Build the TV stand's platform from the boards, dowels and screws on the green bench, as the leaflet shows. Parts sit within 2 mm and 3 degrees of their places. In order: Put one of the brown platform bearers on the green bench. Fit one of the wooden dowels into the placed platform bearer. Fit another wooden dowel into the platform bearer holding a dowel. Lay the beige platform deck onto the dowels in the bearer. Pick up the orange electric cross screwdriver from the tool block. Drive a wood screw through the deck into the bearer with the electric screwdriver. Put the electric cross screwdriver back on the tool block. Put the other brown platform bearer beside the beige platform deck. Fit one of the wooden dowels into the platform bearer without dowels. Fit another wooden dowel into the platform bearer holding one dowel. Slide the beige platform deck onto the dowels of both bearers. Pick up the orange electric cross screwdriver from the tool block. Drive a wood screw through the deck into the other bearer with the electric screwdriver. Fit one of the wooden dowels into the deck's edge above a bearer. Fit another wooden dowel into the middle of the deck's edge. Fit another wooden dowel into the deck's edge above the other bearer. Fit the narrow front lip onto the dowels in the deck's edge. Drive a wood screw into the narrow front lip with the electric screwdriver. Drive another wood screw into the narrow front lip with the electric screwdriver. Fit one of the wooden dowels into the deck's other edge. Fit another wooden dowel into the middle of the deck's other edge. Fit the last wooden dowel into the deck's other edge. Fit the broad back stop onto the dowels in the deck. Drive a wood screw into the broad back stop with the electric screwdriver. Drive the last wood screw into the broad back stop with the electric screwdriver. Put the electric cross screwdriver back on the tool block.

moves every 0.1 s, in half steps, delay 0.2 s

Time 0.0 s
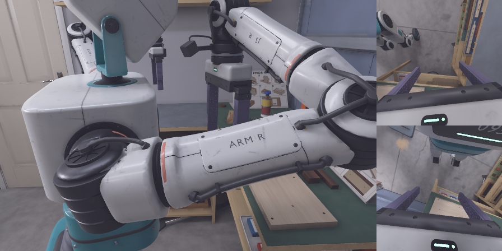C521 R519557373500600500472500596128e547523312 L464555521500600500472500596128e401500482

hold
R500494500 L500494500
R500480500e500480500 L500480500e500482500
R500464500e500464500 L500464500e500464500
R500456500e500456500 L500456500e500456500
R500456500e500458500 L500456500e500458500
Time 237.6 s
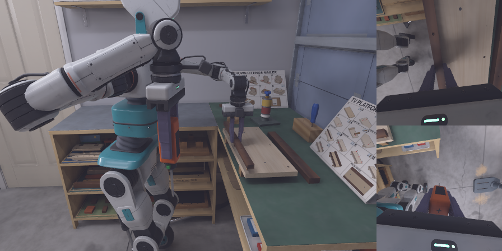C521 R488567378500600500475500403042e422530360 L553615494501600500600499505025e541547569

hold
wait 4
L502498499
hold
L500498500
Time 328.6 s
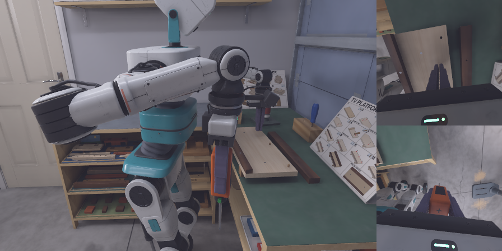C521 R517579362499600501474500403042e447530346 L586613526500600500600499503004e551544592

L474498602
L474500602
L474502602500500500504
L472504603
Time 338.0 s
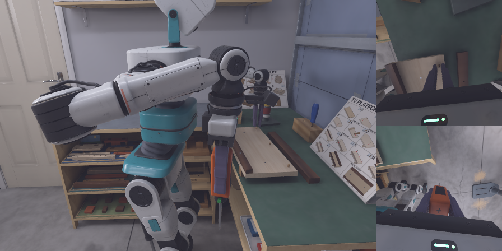C521 R517579362499600500474500403042e447530346 L592616546500600500600500503013e541542601

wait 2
L500508500
L500514500
L501518502
L500522503
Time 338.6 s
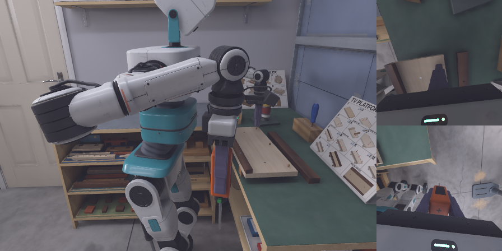C521 R517579362499600500474500403042e447530346 L592617546500600500600500503000e541542601

L500526503
L500530503
L500530503
L500528503
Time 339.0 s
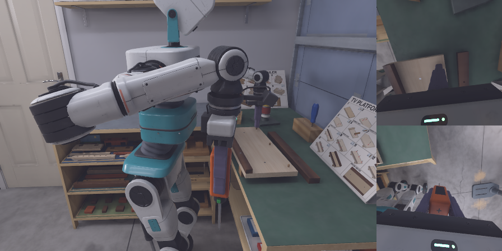C521 R517579362499600500474500403042e447530346 L592618546501600500600499503000e541542601

hold
L498528501
hold
hold
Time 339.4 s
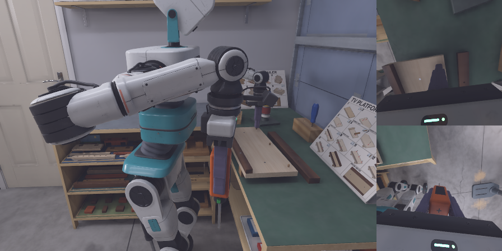C521 R517580362499600500474500403042e447530346 L592618546501600500600499503000e541542601

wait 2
L496510501
L497490497500500503511
L511474470
L530460440500500500525
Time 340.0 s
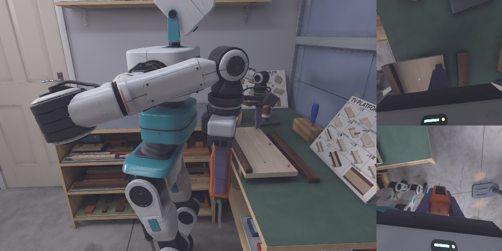C521 R517580362499600500474500403042e447530346 L592618546500600500600500503000e541543601

L541466419e567504443
L546476410500500500531
L548488406
L547500404500502500515
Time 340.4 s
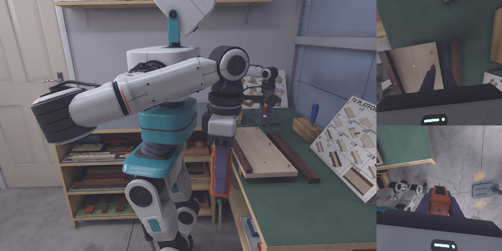C521 R517579362499600500474500403042e447530346 L599611532500600500600500503035e550544593

L547518407
L546532413500500497513
L541544419
L537548429499500498505
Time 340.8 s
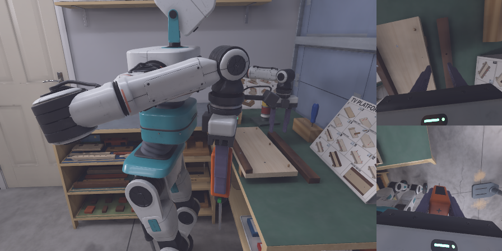C521 R517579362499600500474500403042e447531346 L609613512499600500600501502065e564546575

L527542448
L518530469
L510516487
hold
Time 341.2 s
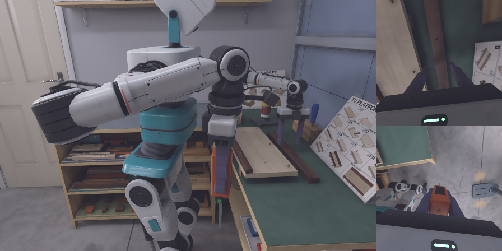C521 R518579362499600500474500403042e447531346 L616622498499600500600501502072e570551558

L500500500
hold
hold
hold
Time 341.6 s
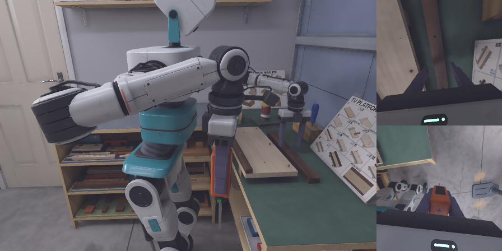C521 R517579362499600500474500403042e447531346 L617623497500600500600500502072e571552556

hold
L502514499
L502528496
L500536497
L502536499
L500534500
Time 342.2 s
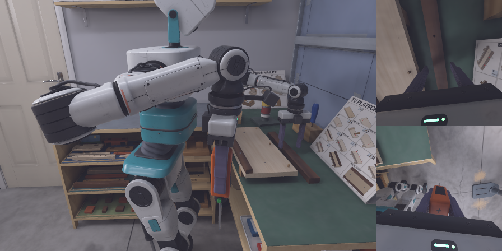C521 R517579362499600500474500403042e447531346 L617626496500600500600500502072e570553555

L500528500502498499500e499504496
L500516500
hold
hold
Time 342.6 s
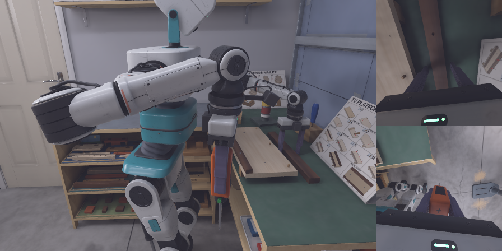C521 R517579362499600500474500403042e447530346 L617633496500600500600500503072e570556554

L500500500500500500460
L500500500500500500460
L500500500500500500460
L500500500500500500460
L501500502500500500460
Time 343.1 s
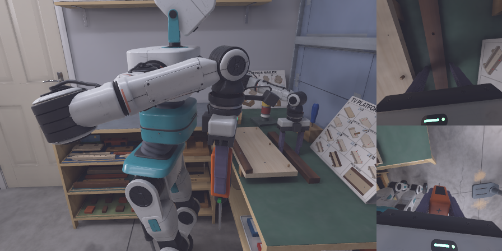C521 R517579362499600500474500403042e447530346 L617634496500600501600500503057e570556554

hold
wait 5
L498484501
L497466500
L493442498
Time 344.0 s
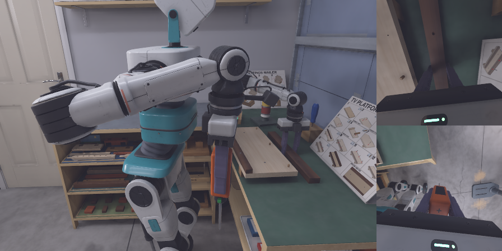C521 R517579362499600500474500403042e447530346 L617633496500600501600500503041e570556554

L482426500
L459422501500498500500
L439432503
L425460504
